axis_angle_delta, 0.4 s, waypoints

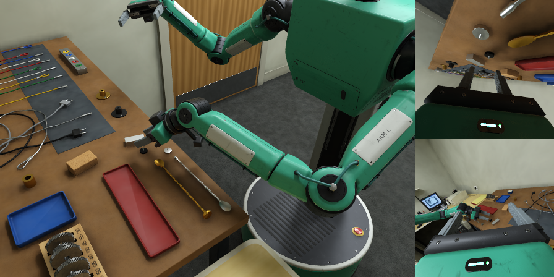R 477 -502 294, 67 73 -7, 71 -67 -22, 110. L 634 -233 53, 44 -65 -62, 82 57 -1, 48. Camera 917 463 651, -46 -62 -64, -80 60 1

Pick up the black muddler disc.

right position: 0.0 0.0 0.0; rotation: -0.79 -0.61 0.10 0.1
left position: 0.1 0.0 -0.1; rotation: -0.64 -0.06 0.76 0.4
